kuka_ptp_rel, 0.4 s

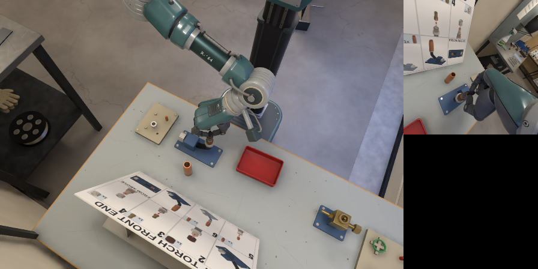R joints 95 8 -108 96 71 -102 144, 510 30 153, 0 1 -100, 56 -83 -1, 2, tips 18 33 106, 19 56 108, 7 44 74, -10 40 66, -22 39 60. Torso joints 773. Camera 801 180 863, -36 -21 -91, -50 86 -1

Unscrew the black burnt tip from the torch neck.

PTP_REL {A1 0.35, A2 0.66, A3 -0.22, A4 1.31, A5 -1.04, A6 0.99, A7 -1.87}
GRIP(0.0)
SET_thumb({thumb_x -0.1, thumb_y 4.4, thumb_z -1.5})
SET_index({index_x 0.0, index_y -0.5, index_z -2.2})
SET_middle({middle_x 0.1, middle_y -0.1, middle_z -2.3})
SET_ring({ring_x 0.0, ring_y 0.4, ring_z -2.6})
SET_little({little_x 0.8, little_y 0.1, little_z -3.0})
